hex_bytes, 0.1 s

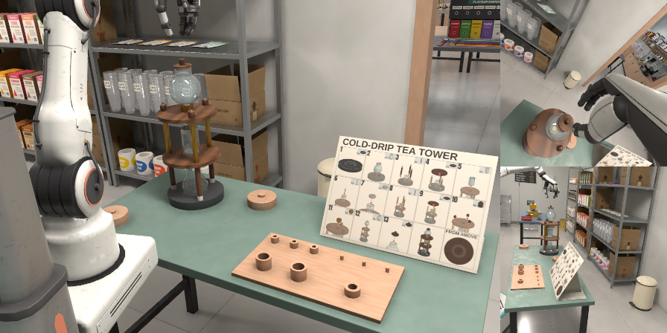R -229 157 1452, 2 100 1, 56 -1 83, 44, tips 21 34 176, 34 99 178, 9 100 178, -14 57 94, -30 55 85. Camera 731, -2 39 92, 100 5 0

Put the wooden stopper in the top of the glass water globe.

done
